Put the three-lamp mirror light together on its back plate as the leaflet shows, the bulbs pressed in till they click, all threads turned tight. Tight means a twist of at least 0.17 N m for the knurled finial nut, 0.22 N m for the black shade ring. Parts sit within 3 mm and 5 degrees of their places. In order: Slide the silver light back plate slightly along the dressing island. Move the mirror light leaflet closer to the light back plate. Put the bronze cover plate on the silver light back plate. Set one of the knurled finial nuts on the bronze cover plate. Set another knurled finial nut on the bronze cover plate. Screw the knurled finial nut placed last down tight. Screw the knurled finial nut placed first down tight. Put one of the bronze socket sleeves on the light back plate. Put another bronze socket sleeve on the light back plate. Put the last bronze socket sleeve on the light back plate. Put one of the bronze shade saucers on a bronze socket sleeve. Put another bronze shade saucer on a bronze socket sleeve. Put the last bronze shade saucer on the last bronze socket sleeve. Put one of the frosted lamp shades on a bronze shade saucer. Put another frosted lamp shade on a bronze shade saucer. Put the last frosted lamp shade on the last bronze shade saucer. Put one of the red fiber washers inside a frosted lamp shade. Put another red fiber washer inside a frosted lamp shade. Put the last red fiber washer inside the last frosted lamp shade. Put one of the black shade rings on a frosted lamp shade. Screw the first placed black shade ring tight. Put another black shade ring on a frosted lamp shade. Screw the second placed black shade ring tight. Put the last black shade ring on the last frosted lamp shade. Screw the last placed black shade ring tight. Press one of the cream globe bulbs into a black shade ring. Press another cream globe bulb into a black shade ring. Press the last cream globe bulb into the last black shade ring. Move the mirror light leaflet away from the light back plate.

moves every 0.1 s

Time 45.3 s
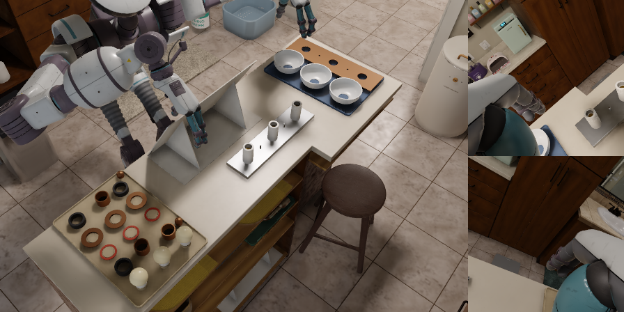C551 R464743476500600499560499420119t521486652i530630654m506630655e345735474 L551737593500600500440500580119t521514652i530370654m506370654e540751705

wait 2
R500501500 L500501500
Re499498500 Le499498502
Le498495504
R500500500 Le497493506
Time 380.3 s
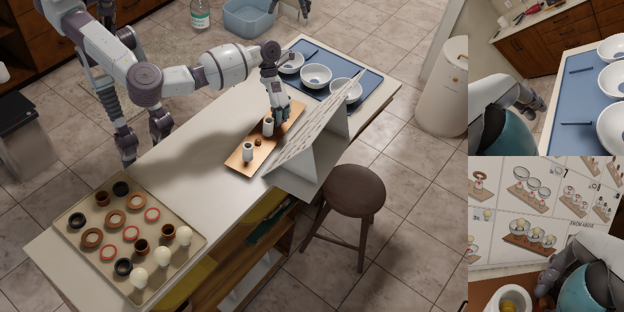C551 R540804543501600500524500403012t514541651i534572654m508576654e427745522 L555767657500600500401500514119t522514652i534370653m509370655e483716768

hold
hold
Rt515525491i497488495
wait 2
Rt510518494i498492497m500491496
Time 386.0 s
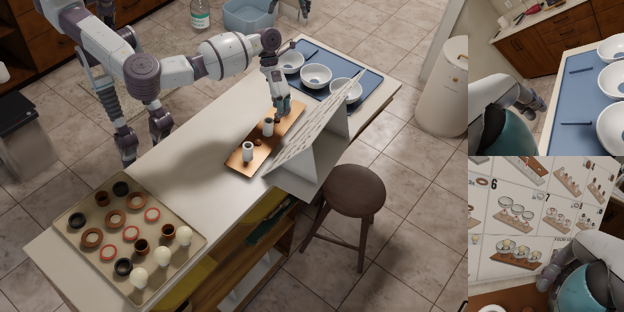C551 R539789541501600499524499403030t521533653i534583654m509583654e427734519 L555767657500600500401500514119t522514652i534370653m509370655e483716768

R493478488500496501500e491486486
R493487488501490501500e485491482
R493490488500485500500
R492493489500482500500
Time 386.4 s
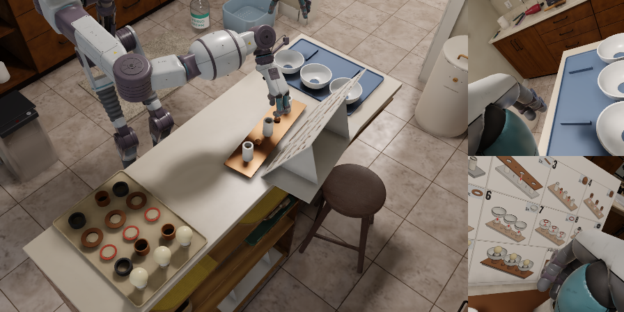C551 R536783537500600499536500407031t521532653i534584654m509583654e422729512 L555767657500600500401500514119t522514652i534370653m509370655e483716768

R491496489501482500500
R491497487501482500500
R491498486501482499500e473496478
R491499485501481499500
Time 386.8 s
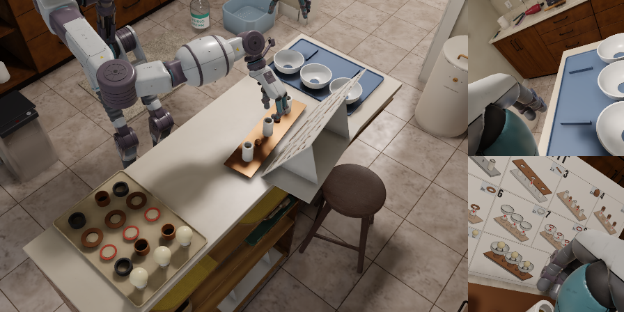C551 R533782532500600499559500419031t521532653i534584654m509583654e412728504 L555767657500600500401500514119t522514652i534370653m509370655e483716768

R490499484501481500500
R489501483501482500500
R489501483501482499500
R490503484501482499500e473499484
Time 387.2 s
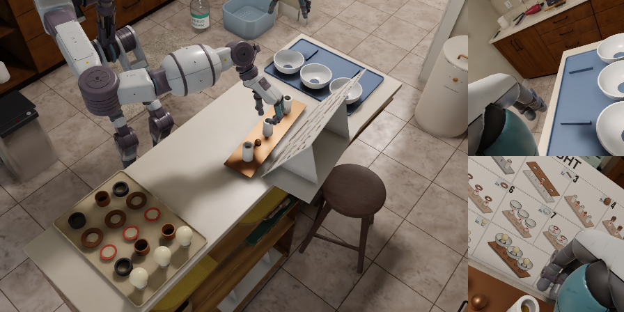C551 R528782525500600499580500440031t521532653i534584654m509583654e400728496 L555767657500600500401500514119t522514652i534370653m509370655e483716768

R491503485501481500500
R492504487501481500500
R492505487501482500500
R493505488501482499500
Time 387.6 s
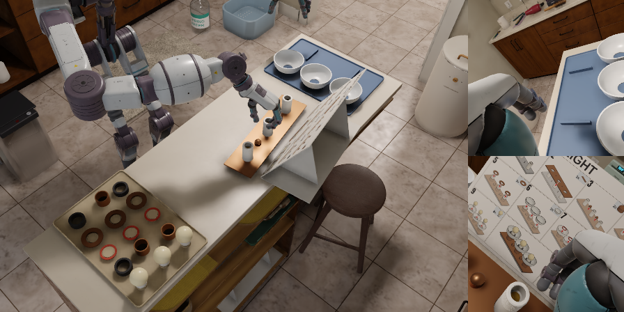C551 R524784519500600499593500464031t521532653i534584654m509583654e391728491 L555767657500600500401500514119t522514652i534370653m509370655e483716768

R493506488501483499500
R492512488501489500500e485503494
R492517488500495500500
R494521490
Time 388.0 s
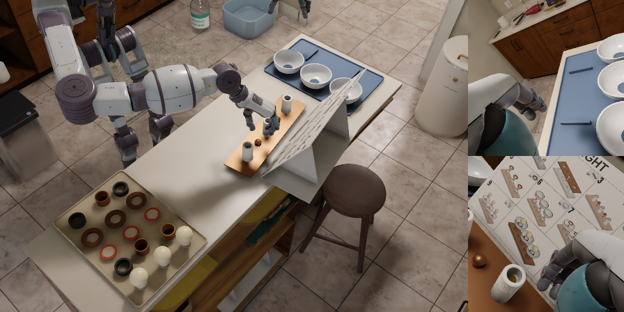C551 R522788515500600499597500477031t521532653i534584654m509583654e385729489 L554767657500600500401500514119t522514652i534370653m509370655e483716768

R495522494
R498514498501500500500
R500505499
hold
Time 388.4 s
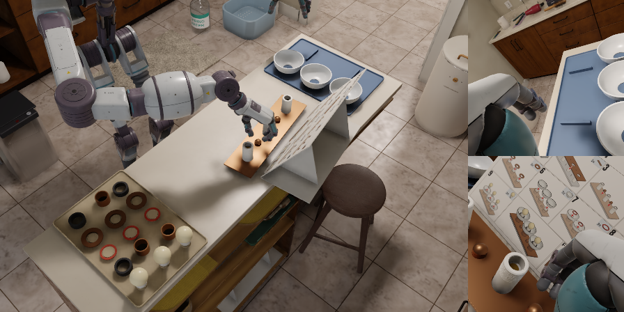C551 R521794513500600500597500477031t521532653i534584654m509583654e383733489 L555767657500600500401500514119t522514652i534370653m509370655e483716768

hold
hold
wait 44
R499506500500494500500
R499512500500488500500
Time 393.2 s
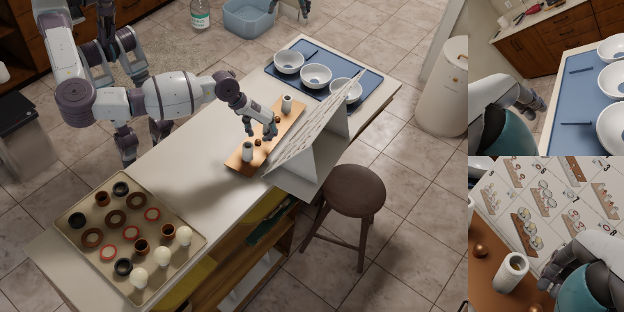C551 R521795514500600500598500480031t521532653i534584654m509583654e383733489 L555767657500600500401500514119t522514652i534370653m509370655e483716768

R499516499500485500500
R500514499500485499500e498504501
R500514499500486499500e499503501
R500512500500486500500t500502500m500499500
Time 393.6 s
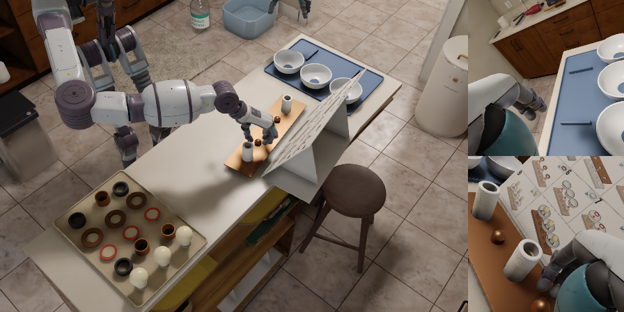C551 R521800513500600499600500501031t521532653i534584654m509583654e382735489 L555767657500600500401500514119t522514652i534370653m509370655e483716768

R499510501501482500500t500505500i500497500m500496500
R500503500501480500500i500493500
R500500499501486500500t500504500i500492500m500496500
Rt500504500i500497500m500496500
